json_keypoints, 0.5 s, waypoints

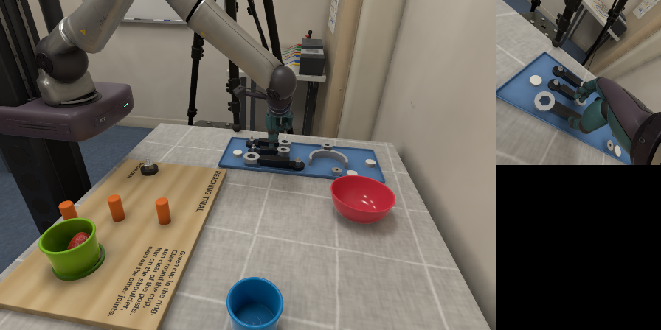R 601 112 94, -1 0 -100, -2 100 0, 40, tips 15 19 124, 24 75 125, 6 74 125, -10 40 66, -21 39 60. Base. Camera 664 -700 498, -14 84 -52, 98 17 1
{"arm": {"points": [601.8, 111.6, 214.0, 601.5, 81.5, 94.0, 600.5, 141.8, 94.0], "thumb": [15.1, 19.1, 124.3], "index": [23.5, 74.6, 125.3], "middle": [6.2, 74.2, 125.2], "ring": [-9.9, 40.1, 66.3], "little": [-21.4, 38.9, 60.1]}, "base": [0.0, 0.0, 0.000]}

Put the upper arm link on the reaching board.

{"arm": {"points": [603.9, 114.7, 190.9, 604.8, 84.4, 71.0, 602.4, 144.7, 70.9], "thumb": [15.3, 18.4, 124.1], "index": [24.2, 74.7, 125.4], "middle": [6.3, 73.6, 125.3], "ring": [-10.6, 40.2, 65.9], "little": [-21.2, 38.9, 60.2]}}
